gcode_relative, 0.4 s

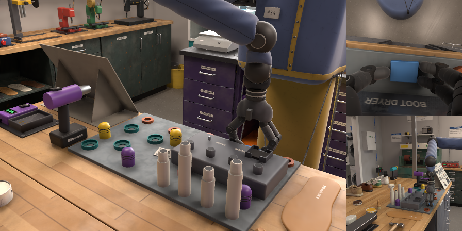R 548 88 899, 0 2 -100, -5 100 2, 53, tips 0 -38 162, 15 38 164, -15 37 164. Base. Camera 1459 472 1428, -73 -56 -39, -61 79 0

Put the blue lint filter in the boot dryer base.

G91 G1 X-0.4 Y0.1 Z-1.9 A0.0 B0.0 C0.0 S50.8
M100 (thumb) 0.0 2.6 -1.2
M100 (index) 0.0 -2.8 -1.7
M100 (middle) 0.0 -2.6 -2.2
